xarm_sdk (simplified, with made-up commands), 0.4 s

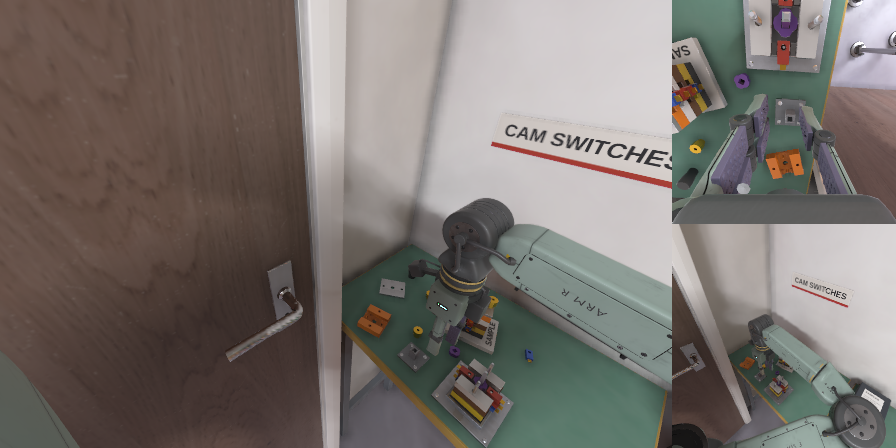R 594 53 95, 0 0 -100, -97 25 0, 32. Base. Camera 231 48 549, 70 46 -55, 54 -84 0
arm.set_servo_cartesian([594.3, 53.2, 95.1, -180.0, -0.2, -104.4])
arm.set_gripper_position(227)
base.move(0.0, 0.0, 0.0)

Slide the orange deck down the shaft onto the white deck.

arm.set_servo_cartesian([615.3, 142.4, 86.0, -180.0, 0.1, -96.0])
arm.set_gripper_position(566)
base.move(-0.1, -0.1, 0.0)
